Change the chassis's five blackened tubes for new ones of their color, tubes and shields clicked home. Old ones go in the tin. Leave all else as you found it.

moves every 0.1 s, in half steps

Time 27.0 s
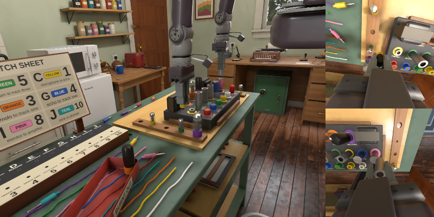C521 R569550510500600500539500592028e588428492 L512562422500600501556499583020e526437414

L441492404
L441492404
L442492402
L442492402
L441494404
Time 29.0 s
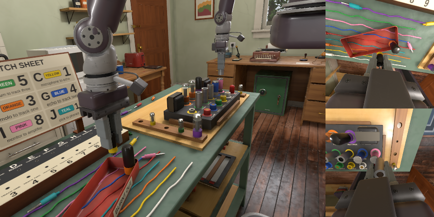C521 R569550510500600500539500592028e588428492 L467559353499600500556500583020e507445359

hold
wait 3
L504496501
hold
L503498503
hold
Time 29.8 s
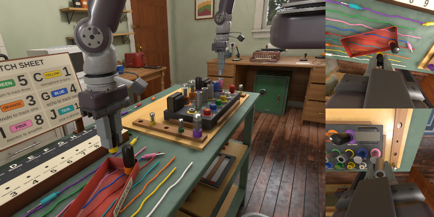C521 R569550510500600500539500592028e588428492 L467559353500600500556500583020e507445359

hold
hold
L504508501
L503522503
L503538503
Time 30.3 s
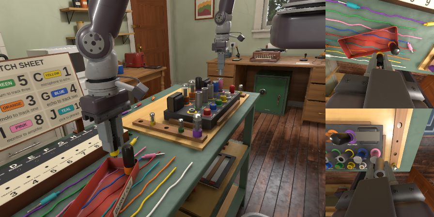C521 R569550510500600500539500592028e588428492 L467563353500600500556500583020e506447359

L502550501
L503556499
L503556499
L504556501
L504552501
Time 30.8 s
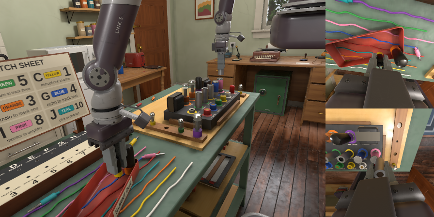C521 R569550510500600500539500592028e588428492 L468578353500600500556500583020e503460359

L502540501
L502526501
L504514501
L504508499500500500513
hold
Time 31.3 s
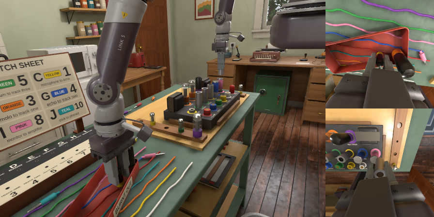C521 R569550510500600500539500592028e588428492 L468585353500600500556500583033e503467359

hold
L502498501
L502494501
L502472501
L502446501
L503422505
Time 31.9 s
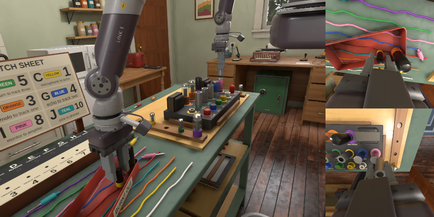C521 R569550510500600500539500592028e588428492 L467579353500600500556500583033e503462359

L506410515500500500506
L508424532
L512450553
L518474578
L521486596
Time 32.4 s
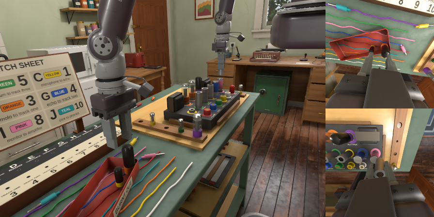C521 R569549510500600500539500592028e588428492 L470563365499600500556500583039e506446367

L522494604
L524500605
L526504606
L524508605
L524510605
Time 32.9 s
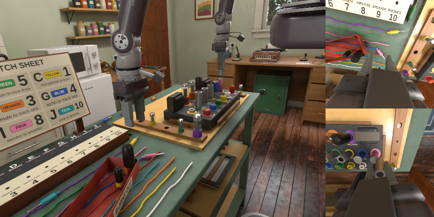C521 R569550510500600500539500592028e588428492 L476564392500600499556501583039e508445386

L524512605
L524512605
L523512603
L522512604
L521514600
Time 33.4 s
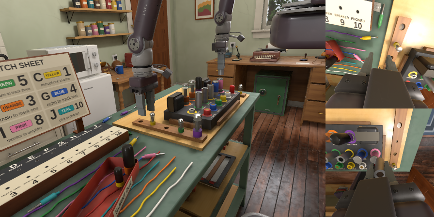C521 R569550510500600500539500592028e588428492 L482567420500600499556501583039e513450405

L519516580
L515514556
L508508528
hold
hold
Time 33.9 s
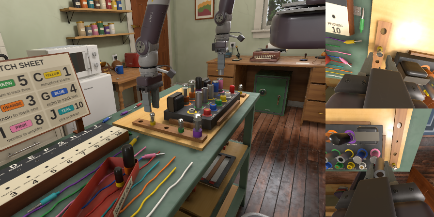C521 R569550510500600500539500592028e588428492 L485570433500600500556501583039e516454413

L501498498
hold
hold
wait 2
L501498498
L499498496
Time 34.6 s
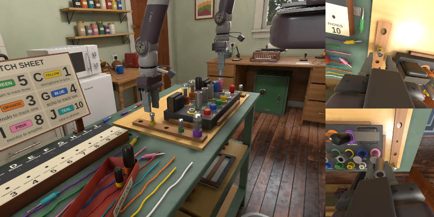C521 R569550510500600500539500592028e588428492 L484570433500600500556500583039e516454413

hold
hold
hold
L503510499
L503524499
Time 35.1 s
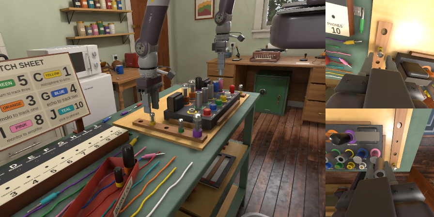C521 R569550510500600500539500592028e588428492 L484572433500600500556500583039e516455413

L500536500
L500542500
L503536499
L503524499
L503512497
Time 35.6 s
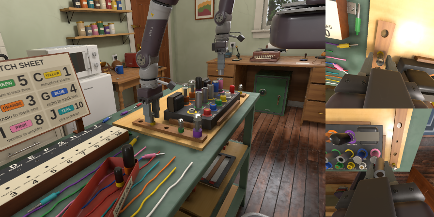C521 R569550510500600500539500592028e588428492 L484581433500600500556500583039e515464413

L501504498
hold
L503500499
L503500499500500500461
hold
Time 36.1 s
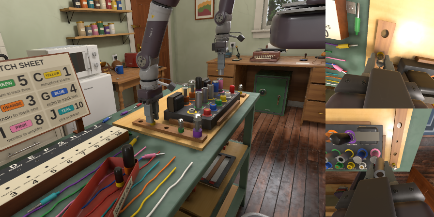C521 R569550510500600500539500592028e588428492 L484582433500600500556500583020e515465413

hold
hold
L501496496
L501488496
L503476497
L509460499
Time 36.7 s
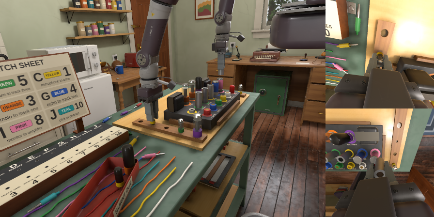C521 R569550510500600500539500592028e588428492 L484580433500600500556500583020e515463413

L518446502
L536430506
L552422509
L561420512
Re501502498 L568424512e538420513
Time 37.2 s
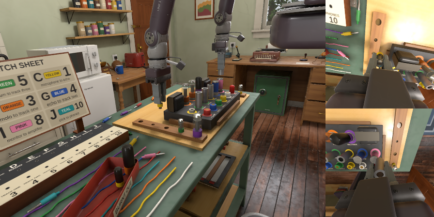C521 R569550510500600500539500592028e588428492 L495562435499600500556501583020e522443415

L570436511
L570452511
L570478511
L570502513
L568530512
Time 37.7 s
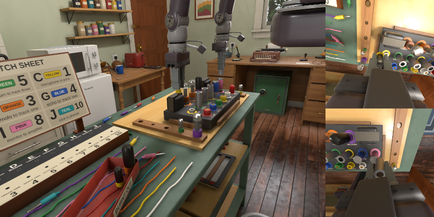C521 R569550510500600500539500592028e588428492 L513553438499600500556501583020e533431419

L562550510
L548550508
L532540505
L517522499
hold
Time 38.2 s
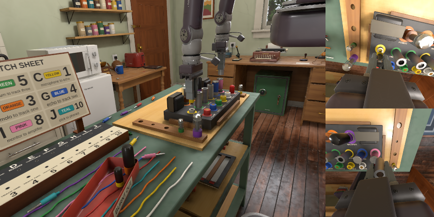C521 R569550510500600500539500592028e588428492 L524564440499600500556501583020e536439426

hold
hold
hold
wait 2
L502506501
L502514501
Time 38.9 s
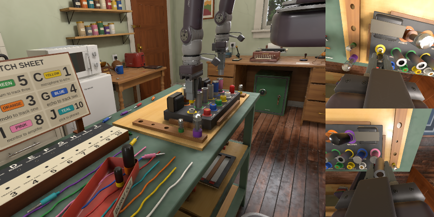C521 R569550510500600500539500592028e588428492 L524564440500600500556500583020e536440426

L503518499
L503518499
L501518498
L501520498
L501518498
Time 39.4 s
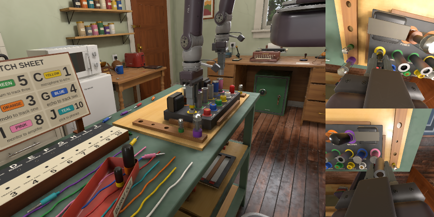C521 R569550510500600500539500592028e588428492 L524570440500600500556501583020e535445427

L501516498
L501514498
L501516498
L501518498
hold
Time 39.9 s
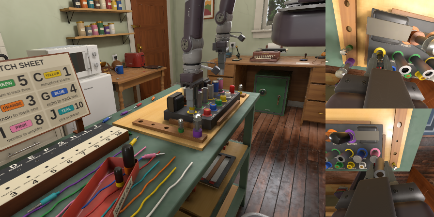C521 R570549510500600500539500592028e588428492 L524571440499600500556500583020e534447428

hold
L501506498
L501496498
L501494498
hold
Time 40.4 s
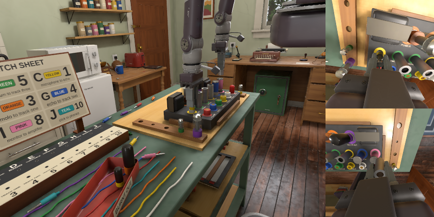C521 R569550510500600500539500592028e588428492 L524571440500600500556500583020e535446428

hold
hold
L501494498500500500514
hold
hold
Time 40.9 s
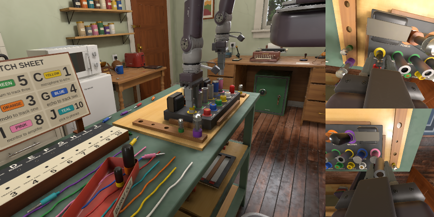C521 R569550510500600500539500592028e588428492 L524571440499600500556500583034e535446428

L503498497
hold
hold
R499498496
R487498477
R474498453 L501494498
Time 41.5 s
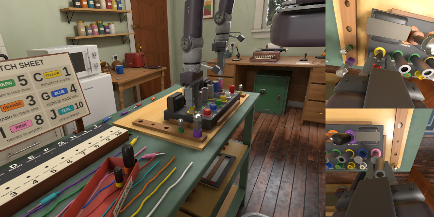C521 R568550508500600500539500592028e587428491 L524571440500600500556500583034e535446428

R458498429 L501474498
R446498414 L499454496
R440498408 L497442495
R441498406 L495440490500500500512
R441498406 L481454468
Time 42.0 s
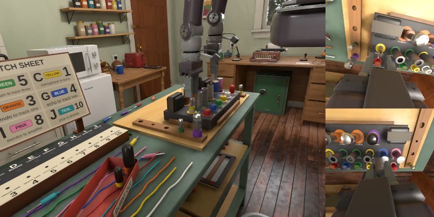C521 R554550487500600501539499592028e577428475 L523559439499600500556500583046e537435424

R441500406 L466474444
R441500406 L453492427
R439500406 L445500418
R439500406 L443504413
R442502409 L443502411
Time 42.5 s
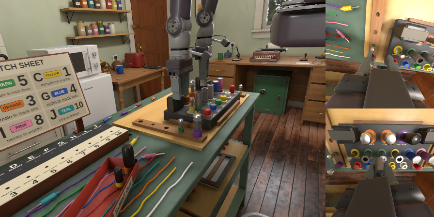C521 R537550462500600501539499592028e569431457 L511556421500600501556500583046e526432410

R442502409 L445502412
R445504412 L448502417
R455506428 L459502433
R467506449 L471502454
R486504474 L485500476
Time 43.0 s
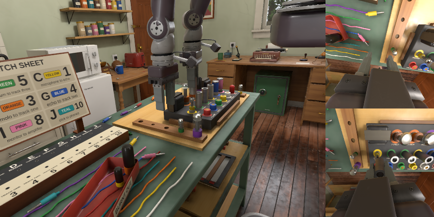C521 R524552442500600501539499592028e564438444 L498557402500600501556499583046e517433395

R497500495
hold
L504498501500502500500
hold
R501498498
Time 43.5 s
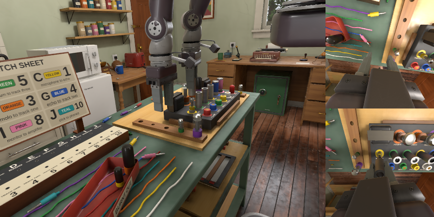C521 R523552441500600500539500592028e563438444 L497557401500600500557500582046e517433394

hold
hold
hold
hold
hold
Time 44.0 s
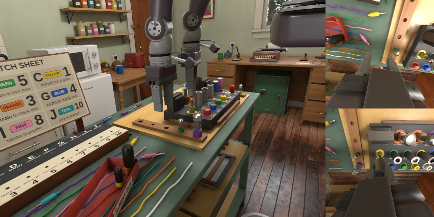C521 R523552441500600500539500592028e563438444 L497557401500600500557500582046e517433394

R504498501 L503498503
R505498504
hold
hold
hold
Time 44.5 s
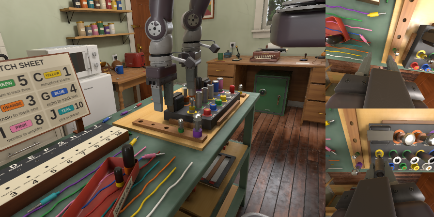C521 R523552442500600500539500592028e563438444 L497557401500600500557500582046e517433394

R504510501
R504524501
R503540503
R504550501
R504554501
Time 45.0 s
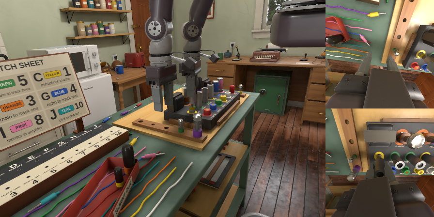C521 R523562442500600500539500592028e561445444 L497557401500600501557500582046e517433394

R504552501
R504546501
R504538501
R504540501
R504548501
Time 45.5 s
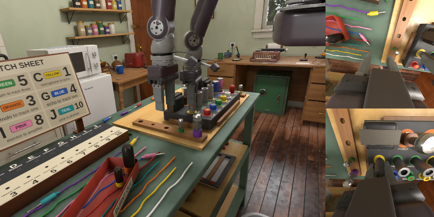C521 R523569442498600499539502592028e559452444 L498557401500600501557500582046e516434394

R504544501
hold
hold
hold
R506500502
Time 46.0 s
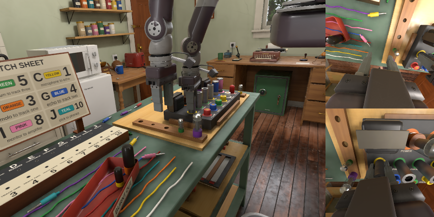C521 R523573442501600500539500592028e558456444 L497557401500600501556500583046e517433394

R502494501
hold
hold
hold
R502494501501500503514
hold
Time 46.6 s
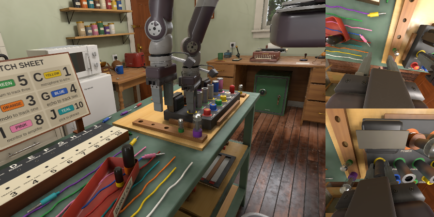C521 R523573441500600500539500592028e558456444 L497557401500600501557500582046e517433394

hold
hold
R502482501
R502456501
R502434501
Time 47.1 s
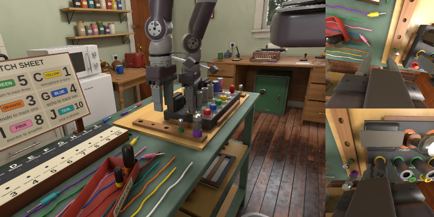C521 R523568442499600500539500592042e559452443 L497557401500600500557499582046e517433394

R505424504
R516438520500500500504
R535468548
R545494561
R540506558
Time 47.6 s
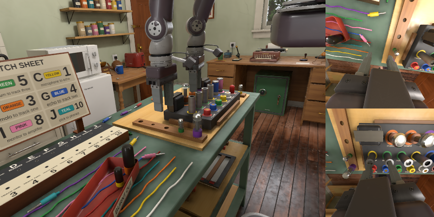C521 R528557450499600500539500592046e564439449 L497557401500600501557499582046e517433394

R529506539
R515502518
hold
hold
hold
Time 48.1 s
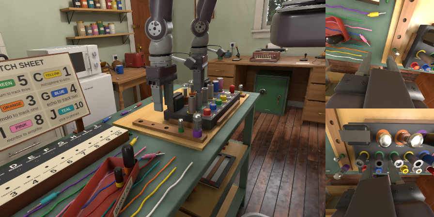C521 R532558455499600500539500592046e564439452 L497557401500600501557500582046e517433394

hold
hold
hold
hold
R503510499
R503526499
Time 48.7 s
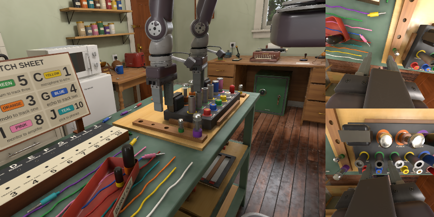C521 R532559455499600500539500592046e564440452 L497557401500600501557500582046e517433394

R503544499
R502552501
R504544501
R504526501
R502512501
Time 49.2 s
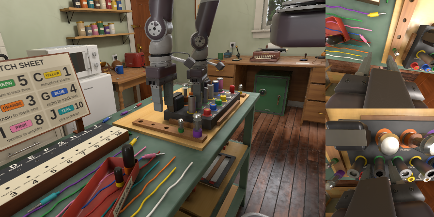C521 R532570455500600500539500592046e561449452 L497557401500600500557500582046e517433394

R503504499
R503500499
hold
R502498501500500500460
R502500501500500500460
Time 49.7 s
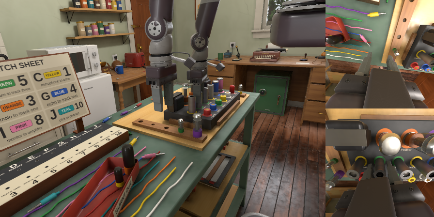C521 R532571454500600500539500592028e561450452 L497557401500600500557500582046e517433394

R504500501500500500460
hold
R504498501
R504488501
R504474501
R504450501
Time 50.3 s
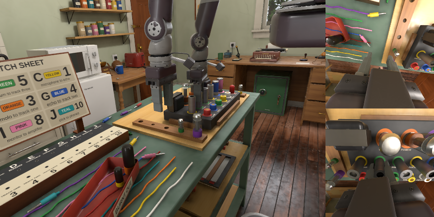C521 R532569454500600500539500592028e561448452 L497557401500600500557499582046e517433394

R504436501 L508496503499500502493
R502432501 L517498518
R503432503 L527500539500500500500
R516446522 L539500560
R532464544 L551500574
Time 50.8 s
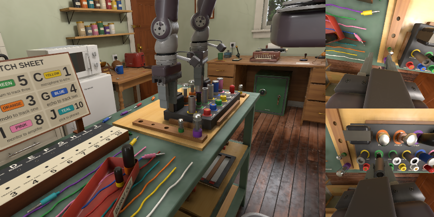C521 R533552456499600500539500592028e567434453 L502557408500600500556500583039e520433401

R546480570 L559498583
R557490587 L560498584
R564496591 L559500583
R564498591 L559500583
R564500593 L557500582
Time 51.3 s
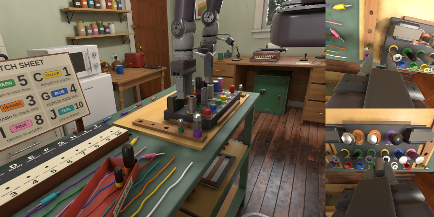C521 R548550478499600500539501592028e574428469 L517558430499600499556501583039e531434418

R562500592 L557500580503500499500
R562500592 L557502580
R562500591 L554502577
R562500591 L545504561
R562500592 L532504542
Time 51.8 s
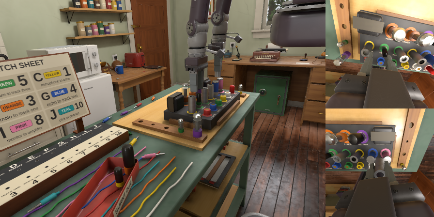C521 R564550503499600500539501592028e584428487 L531559450499600500556501583039e544436430

R562504592 L516502520
R559508587 L505500504
R548510571
R535508552502500501500
R519504525
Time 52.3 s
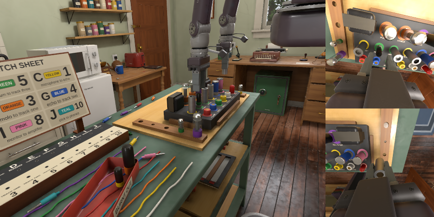C521 R579552523499600500539501592028e595431501 L533559453500600500556500583039e546437432

R506500506
hold
hold
hold
hold
hold
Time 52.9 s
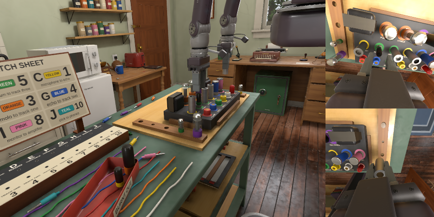C521 R579552524499600500539500592028e596431501 L533559453500600500556500583039e546437432

R501498498 L501498498
R499498496 L499498496
R497498495 L497498495
hold
hold
hold
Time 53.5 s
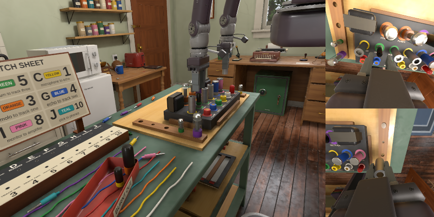C521 R579552524499600500539500592028e595431501 L533559453500600500556500583039e545437431

L499510496
L497524495
L499538496
L501546496
L501538496
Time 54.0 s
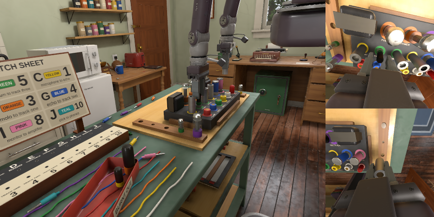C521 R579552524499600500539500592028e595431501 L532568453500600500556500583039e544444433

L501524496
L501512496
L501506498
hold
hold
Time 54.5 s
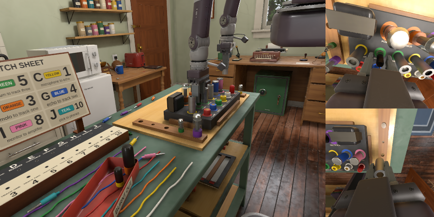C521 R579552524499600500539500592028e595431501 L532571453500600500556500583039e543447434

L499498497500500500461
hold
L501500496
hold
L501498496
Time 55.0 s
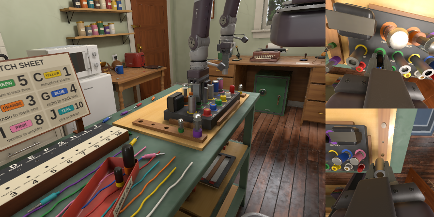C521 R579552524499600500539500592028e595431501 L532571453500600500557500583020e543447434

L501488496
L499474496
L496452488
L491430482
L486424472
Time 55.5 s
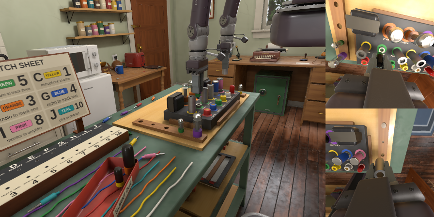C521 R579552524499600500539500592028e595431501 L531559451500600501556500583020e544438431

L479428461
L469448447
L461468434
L452486418
L445496406
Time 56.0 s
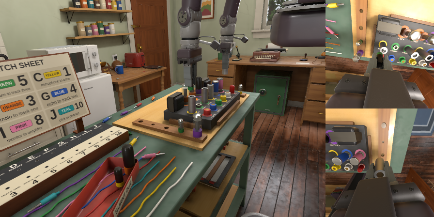C521 R579552524499600500539500592028e595431501 L521549434500600501556499583020e538427419

L443504399
L441506398
L441506400
L441508398
L443508399
